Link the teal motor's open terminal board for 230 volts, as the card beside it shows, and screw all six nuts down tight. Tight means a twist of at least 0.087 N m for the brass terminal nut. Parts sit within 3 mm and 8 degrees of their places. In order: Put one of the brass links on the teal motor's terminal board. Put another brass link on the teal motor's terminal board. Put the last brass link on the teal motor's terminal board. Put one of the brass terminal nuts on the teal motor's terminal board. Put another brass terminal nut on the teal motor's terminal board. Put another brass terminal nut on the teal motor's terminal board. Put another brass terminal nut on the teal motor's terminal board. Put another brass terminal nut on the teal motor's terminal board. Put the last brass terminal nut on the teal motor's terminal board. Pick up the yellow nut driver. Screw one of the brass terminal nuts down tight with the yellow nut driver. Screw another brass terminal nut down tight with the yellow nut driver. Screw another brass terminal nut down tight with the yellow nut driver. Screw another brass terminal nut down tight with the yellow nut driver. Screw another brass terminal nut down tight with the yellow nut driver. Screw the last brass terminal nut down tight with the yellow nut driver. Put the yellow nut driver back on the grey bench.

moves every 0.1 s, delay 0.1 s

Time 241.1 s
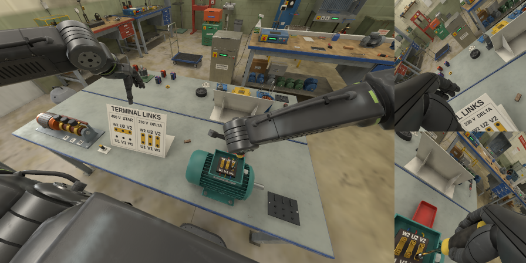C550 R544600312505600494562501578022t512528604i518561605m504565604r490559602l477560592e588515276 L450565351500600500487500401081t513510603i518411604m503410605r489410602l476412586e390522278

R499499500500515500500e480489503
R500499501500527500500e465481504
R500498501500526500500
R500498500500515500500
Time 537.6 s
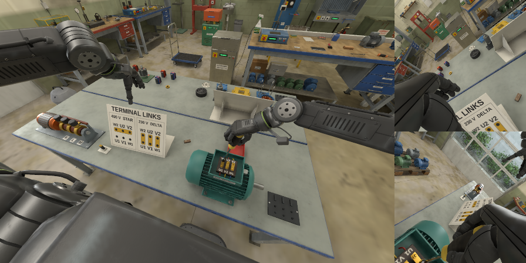C550 R540598320492600502403492523020t513522604i517550604m503558604r489551601l477553592e615542263 L450565351500600500487500401081t513510603i518411604m503410605r489410602l476412586e390522278

R499499498498519502500
hold
hold
hold
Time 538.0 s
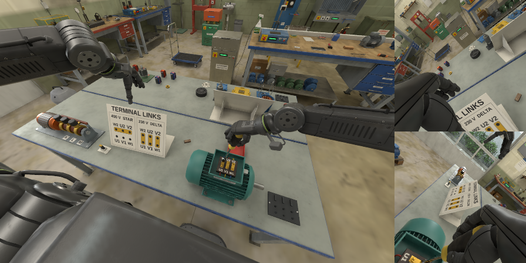C550 R540598320491600501411491545020t512522604i517550604m503558604r489551601l477553592e616535261 L450565351500600500487500401081t513510603i518411604m503410605r489410602l476412586e390521278

R494498501498514496500
R487498503496528493500
R484498503495538491500e458440519
R485498503496540492500e467466517
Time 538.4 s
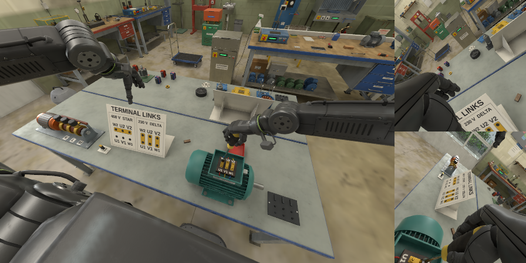C550 R538598321494600499418496557020t512522604i517550604m503558604r489551601l477553592e611527263 L450565351500600500487500401081t513510603i518411604m503410605r489410602l476412586e389521278

R489499503497542494500e481491514
R495499504500543497500t502524492m500491497
R500498503501533499500
R501498501502519500500
